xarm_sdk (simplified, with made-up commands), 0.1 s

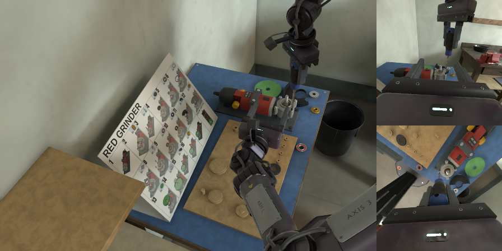R 371 -175 222, -5 -3 -100, 68 -73 -1, 33. L 412 -54 192, 0 -100 1, -100 0 0, 75. Base. Camera 269 607 898, 36 -55 -75, -90 -43 -12
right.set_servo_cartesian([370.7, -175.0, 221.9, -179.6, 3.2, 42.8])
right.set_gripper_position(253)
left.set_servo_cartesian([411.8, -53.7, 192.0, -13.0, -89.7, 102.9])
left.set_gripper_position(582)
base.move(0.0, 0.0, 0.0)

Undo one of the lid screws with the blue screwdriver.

right.set_servo_cartesian([370.6, -175.1, 219.3, -179.6, 2.5, 72.3])
right.set_gripper_position(3)
left.set_servo_cartesian([412.1, -53.7, 191.9, -9.3, -89.7, 99.2])
